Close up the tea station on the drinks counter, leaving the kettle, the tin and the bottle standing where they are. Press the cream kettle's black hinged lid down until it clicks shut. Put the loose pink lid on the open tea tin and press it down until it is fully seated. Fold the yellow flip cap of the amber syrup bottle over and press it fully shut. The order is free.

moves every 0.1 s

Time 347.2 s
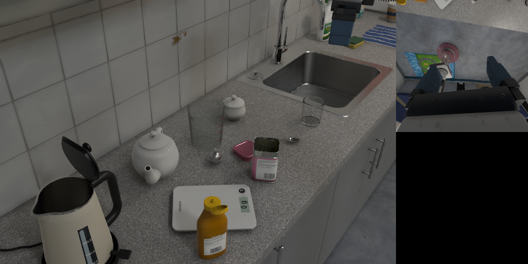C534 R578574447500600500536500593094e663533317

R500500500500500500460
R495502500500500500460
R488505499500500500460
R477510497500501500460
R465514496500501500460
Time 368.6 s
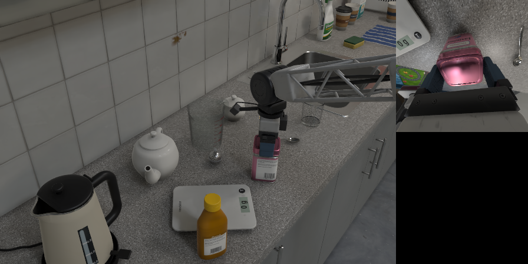C534 R553673487500600500518500598081e632566365

R500512500
R500514501
R501519501
R501524501
R501528501
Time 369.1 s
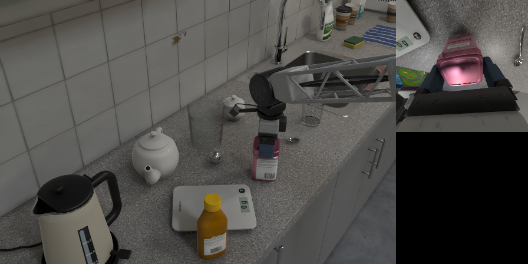C534 R553674487500600500518500598081e632565365

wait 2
R501522501
R501515501
R501509501
R501503501
R501502501
hold
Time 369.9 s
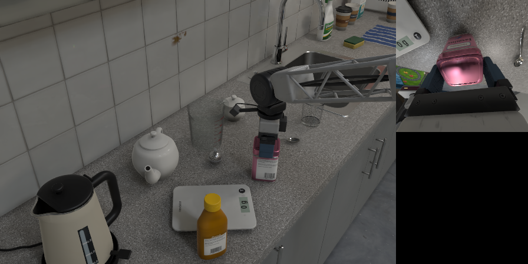C534 R553674487500600500518500598081e632565365

hold
R501502500501500500513
hold
hold
hold
hold
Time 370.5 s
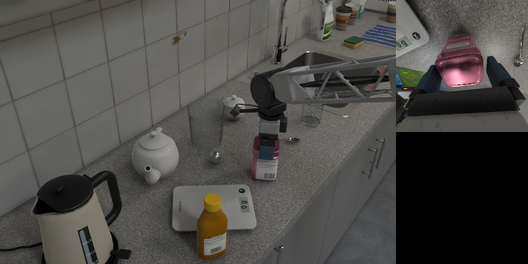C534 R553674487500600500518500598094e632565365

hold
R499495500
R500487500
R501473499
R501459498
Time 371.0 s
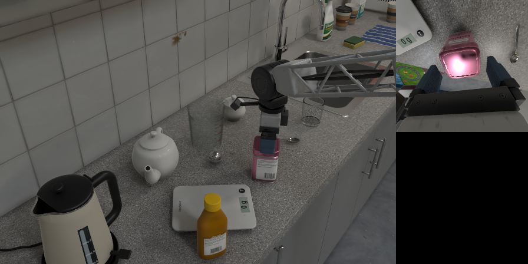C534 R554666487500600501518500598094e633564364

R505451491
R513452480
R519458470
R523467464
R521476466
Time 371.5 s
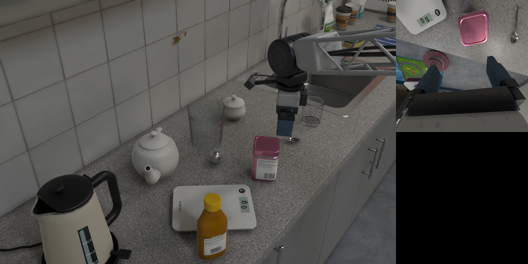C534 R562644474499600501518499598094e642551349

R516483475
R509492486
R504497494
hold
hold
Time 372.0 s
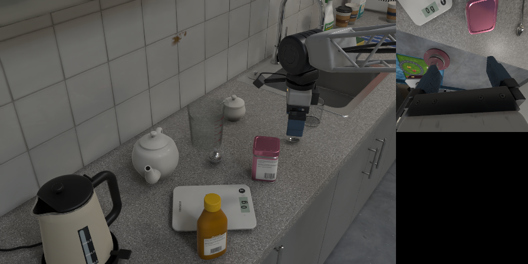C534 R566641468500600501518500598094e647547342

hold
hold
hold
hold
hold
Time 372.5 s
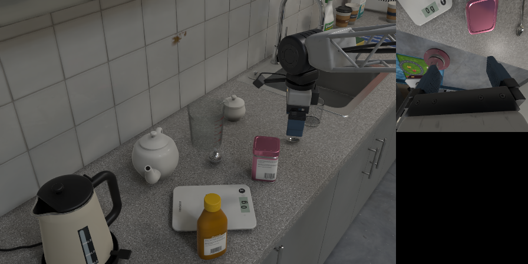C534 R566641468500600500518500598094e647547342

hold
hold
hold
hold
hold
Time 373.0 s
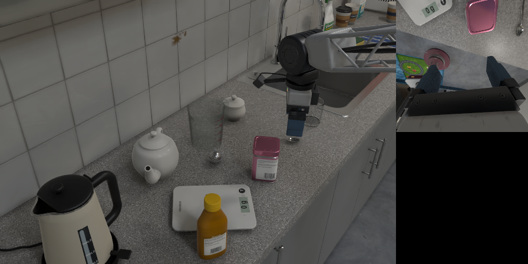C534 R566641468500600500518500598094e647547342

done
